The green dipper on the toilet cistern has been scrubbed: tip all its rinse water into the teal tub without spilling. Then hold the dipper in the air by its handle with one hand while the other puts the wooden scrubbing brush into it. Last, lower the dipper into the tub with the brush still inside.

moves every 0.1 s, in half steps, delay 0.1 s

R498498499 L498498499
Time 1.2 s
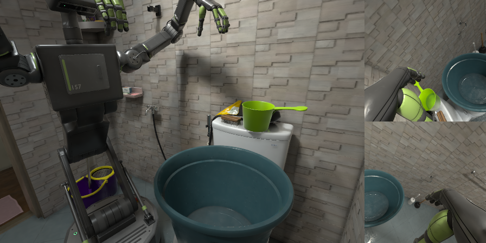C520 R455477400500600500564500423096t515488623i521606624m504606625r487607622l472604602e378442372 L531477462500600500435500576096t515512623i521394624m504394625r487393622l472396602e491468539

hold
L503502503501498498500
L513506511501496496500
L525512519501494496500
L536518525502490494500e515534505
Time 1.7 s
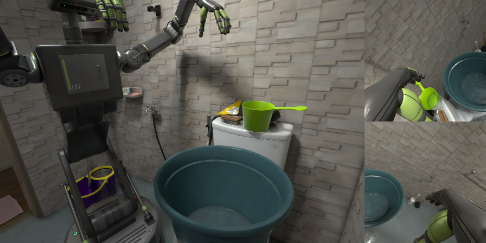C520 R455477400500600500564500423096t515488623i521606624m504606625r487607622l472604602e378442372 L534478464502600501434500575096t515512623i521394624m504394625r487393622l472396602e491469540

L545526530502488492500e520544504
R496500499 L554532535503486490500e520550504
L559540538505482491500e520556502
R496498499 L563546540507480492500e521562499
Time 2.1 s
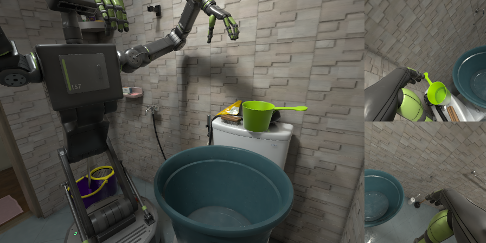C520 R455477400500600500564500423096t515488623i521606624m504606625r487607622l472604602e378442372 L545485471507600503427503568096t515512623i521394624m504394625r487393622l472396602e495478541

L566554543508480490500
L568562543509478490500
L565568538511476491500
L560574535513474492500
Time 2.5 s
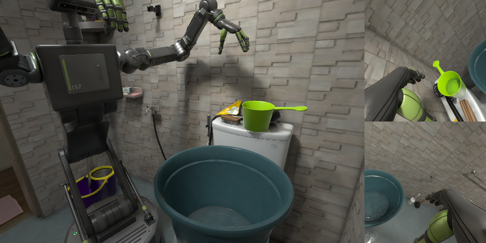C520 R455477400500600500564500423096t515488623i521606624m504606625r487607622l472604602e378442372 L560498480512599510417504555096t515512623i521394624m504394625r487393622l472396602e500493540

L554578528515474492500e520584471
L550580521515476494500e519588460
L542578514515476494500e518586451
L532576504516476495500e514582446
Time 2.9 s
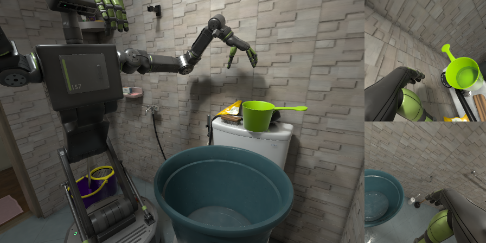C520 R455477400500600500564500423096t515488623i521606624m504606625r487607622l472604602e378442372 L573515486513597522408503539096t515512623i521394624m504394625r487393622l472396602e504511533

L523572495519476494500e512576439
L516564484519478494500e507572435
L506558477518480495500e504568430
L499548470516482495500e500560429
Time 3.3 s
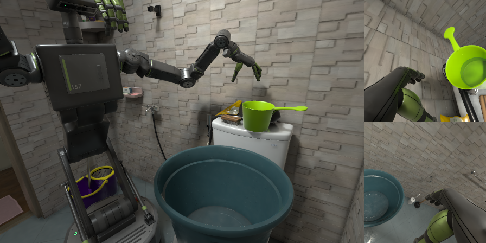C520 R455477400500600500564500423096t515488623i521606624m504606625r487607622l472604602e378442372 L578530484511592536403503523096t515512623i521394624m504394625r487393622l472396602e507528520

L493540464516482495500e496554429
L487530462515484494500e494546429
L483522461515486494500e491540432
L481516460513486494500e489532437
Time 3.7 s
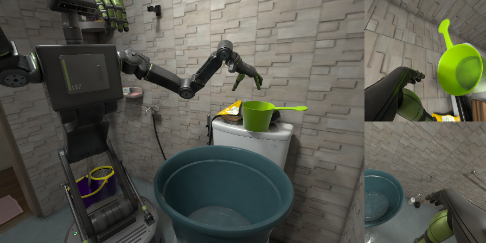C520 R455477399500600500564500423096t515488623i521606624m504606625r487607622l472604602e378442372 L576539477509588547401505511096t515512623i521394624m504394625r487393622l472396602e506540504

L479510462511488493500e490526442
L478504465508490494500e490522448
L478500470508492496500e490516455
L483498475506494496500e491510463
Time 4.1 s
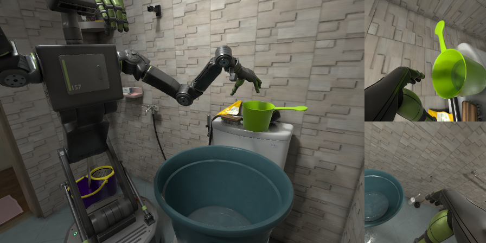C520 R455477399500600500564500423096t515488623i521606624m504606625r487607622l472604602e378442372 L572541469509583554400509502096t515512623i521394624m504394625r487393622l472396602e504546491

L485498480506494496500e494506473
L488498486e496504480
hold
L496496499
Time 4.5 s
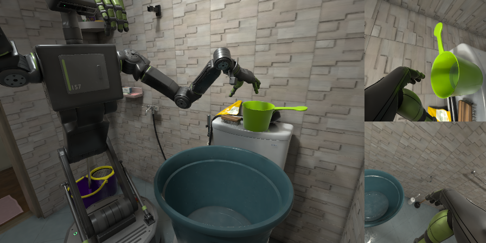C520 R455477400500600500564500423096t515488623i521606624m504606625r487607622l472604602e378442372 L570541465509581557401511499096t515512623i521394624m504394625r487393622l472396602e502548485

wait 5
L496494501
hold
hold
L496498499t500499500i500501500m500501500r500501500l500501500
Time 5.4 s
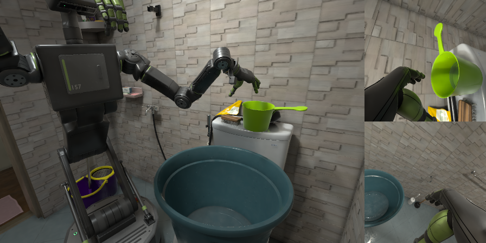C520 R455477400500600500564500423096t515488623i521606624m504606625r487607622l472604602e378442372 L569540465509581557401511500096t515512623i521394624m504394625r487393622l472396602e502548485

L494510494t500489501i500512501m500512500r500512500l500509505
L493524489i500513501l500508504
L492532487t500485501i500513501m500512500r500512500
L491536489t500487500i500512500m500512500r500512500l501510504
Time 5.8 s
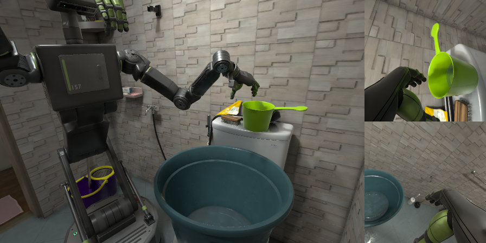C520 R455477400500600500564500423096t515488623i521606624m504606625r487607622l472604602e378442372 L569545463509581557401511500078t515500624i521408626m504406625r488405622l472405607e500550484

L494538492t500487500i500511500m500512500r500512500l500513502
L495536496t500488500i500510500m500512500r500512500l500513501
L496536499t500488500i500511500m500512500r500512500l500510500
L498536499t500490500i500512500m500512500r500512500l500510499
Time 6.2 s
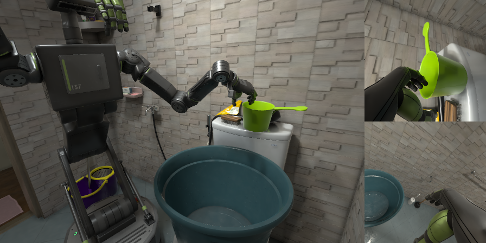C520 R455477400500600500564500423096t515488623i521606624m504606625r487607622l472604602e378442372 L568553461509581557401511500052t515487624i521420626m504419625r488418622l473420609e498553485

L497532501t500491500i500508500m500511500r500511500l500504500
L497528501t500496500i500506500m500505500r500505500l500504500
L496526501t500497500m500504500r500504500l500504500
L496520499t500501500m500501500l500504500
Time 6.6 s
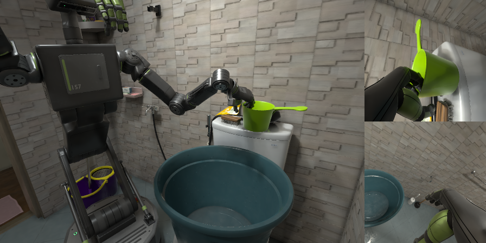C520 R455477400500600500564500423096t515488623i521606624m504606625r487607622l472604602e378442372 L568560461509581557401511500032t515477625i521430626m504430625r488430622l472426609e495556486

L498510499t500494499i500504499m500503499
Lt500497500i500501500m500501500
Lt500495499i500503499m500502499
Lt500501500i500499500m500499500
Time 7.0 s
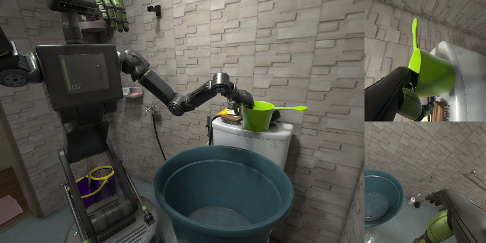C520 R455477400500600500564500423096t515488623i521606624m504606625r487607622l472604602e378442372 L568563461509581557401511500025t515474624i521433625m504433625r488432622l472430609e494558486

Lt500496500i500505500m500504500r500505500l500505500
Li500503501
Li500504500r500505500l500505500
L497496501501498498500t500497500i500506500m500505500r500506500l500505500
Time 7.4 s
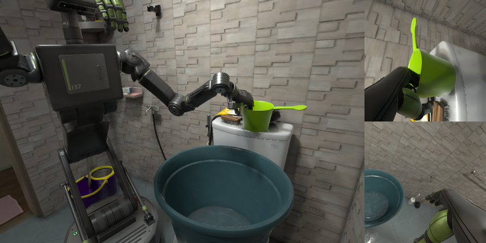C520 R455477400500600500564500423096t515488623i521606624m504606625r487607622l472604602e378442372 L568563461509581557401511500019t515470624i521437626m504436625r488436622l472434609e494558486

Lt500497500i500506499r500506500l500505500
L496496501500500500500t500497500i500505500m500505500r500501500l500505500
Lt500496500i500505500m500505500l500506500
Li500504500m500505500r500498499l500504500
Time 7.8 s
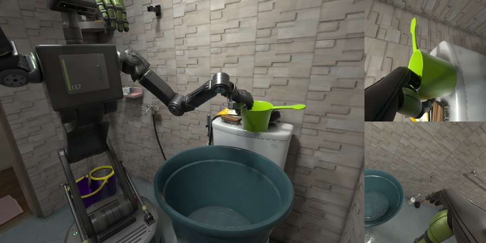C520 R455477400500600500564500423096t515488623i521606624m504606625r487607622l472604602e378442372 L568563461509581557401511499009t516466624i521443626m504442625r488439622l472440610e494558486

Lt499496500i500506500m500505500l500500499
L498498499t499498500m500505500r500499500l500498500
Lt500499500i500501500m499500500l500501500
Lt501490496i500505497m500502498r500501500l500501500
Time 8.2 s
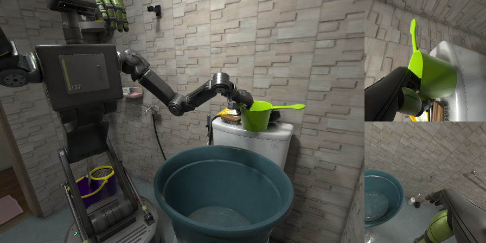C520 R455477400500600500564500423096t515488623i521606624m504606625r487607622l472604602e378442372 L568563461509581558401511499002t515465625i521448626m504446626r487438621l472440609e494558486

Lt503479491i499509495m500504497r500503499
Lt504471487i499514493m501507496r500504499l500502499
Lt504471486i498515493m501508496r500504499
Lm501509496
